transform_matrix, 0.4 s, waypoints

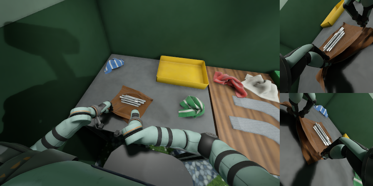R 322 114 830, 14 3 -99, 97 21 14, 0, tips 11 39 105, 18 40 105, 3 37 105. L 336 268 831, 17 -4 -99, -96 21 -17, 0, tips 11 -35 105, 19 -41 105, 4 -41 105. Base. Head 14 49. Camera 119 21 1382, 56 16 -81, 25 -97 -2
right matrix: -0.208 0.969 0.136 0.322 0.978 0.206 0.029 0.114 0.000 0.139 -0.990 0.830; gripper: 0.000; thumb: 0.011 0.039 0.105; index: 0.018 0.040 0.105; middle: 0.003 0.037 0.105
left matrix: -0.210 -0.964 0.165 0.336 -0.978 0.206 -0.040 0.268 0.005 -0.170 -0.985 0.831; gripper: 0.000; thumb: 0.011 -0.035 0.105; index: 0.019 -0.041 0.105; middle: 0.004 -0.041 0.105
base: 0.000 0.000 0.000
head: 0.250 0.848

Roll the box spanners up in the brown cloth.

right matrix: -0.209 0.970 0.123 0.323 0.978 0.207 0.027 0.116 0.001 0.126 -0.992 0.816; gripper: 0.001; thumb: 0.018 0.074 0.084; index: 0.014 0.017 0.091; middle: 0.005 0.026 0.098
left matrix: -0.201 -0.967 0.156 0.332 -0.980 0.197 -0.037 0.269 0.006 -0.160 -0.987 0.819; thumb: 0.018 -0.069 0.084; index: 0.014 -0.018 0.091; middle: 0.004 -0.029 0.098
base: 0.001 0.000 0.000
head: 0.248 0.848
